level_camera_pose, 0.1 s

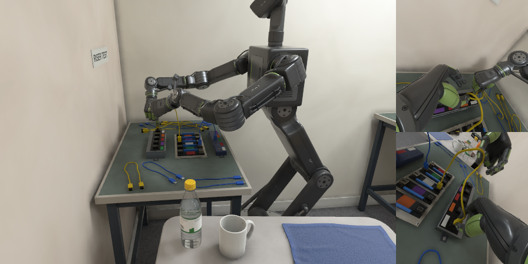R -226 462 1369, 7 100 2, 8 1 -100, 0, tips 16 37 124, 18 58 126, 7 45 63, -10 43 56, -22 42 51. L -185 351 1244, -6 55 83, 99 -4 10, 27, tips 15 -26 124, 24 -68 125, 7 -68 125, -10 -40 66, -21 -39 60. Base. Camera 553, 0 35 94, 100 1 0
R444615592507600502508501400000t500500500i500500500m500500500r500500500l500500500 L454588561494555583599496510027t500500500i500500500m500500500r500500500l500500500 B500500500

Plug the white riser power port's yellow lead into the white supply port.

R444616593508600501505501400000t502519492i502480492 L454588561494555583599496510028m500499500l500500499
